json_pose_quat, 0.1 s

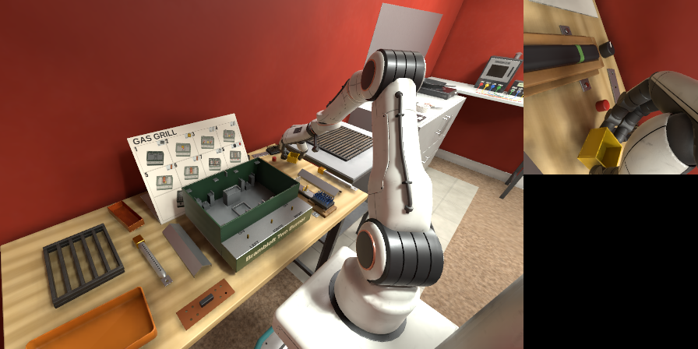R 650 -420 834, 18 -38 -91, 91 42 0, 42, tips 21 34 177, 33 97 178, 8 98 178, -14 59 80, -31 59 72. Base. Camera 37 399 1401, 58 -58 -57, -67 -74 7
{"arm": {"position": [0.650, -0.420, 0.834], "rotation": [0.182, 0.525, 0.823, -0.117], "gripper": 0.042, "thumb": [0.021, 0.034, 0.177], "index": [0.033, 0.097, 0.178], "middle": [0.008, 0.098, 0.178], "ring": [-0.014, 0.059, 0.080], "little": [-0.031, 0.059, 0.072]}, "base": [0.000, 0.000, 0.000]}

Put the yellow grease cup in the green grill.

{"arm": {"position": [0.645, -0.403, 0.881], "rotation": [0.187, 0.504, 0.836, -0.109], "gripper": 0.027, "thumb": [0.023, 0.056, 0.172], "index": [0.033, 0.086, 0.176], "middle": [0.008, 0.087, 0.174], "ring": [-0.015, 0.061, 0.080]}}
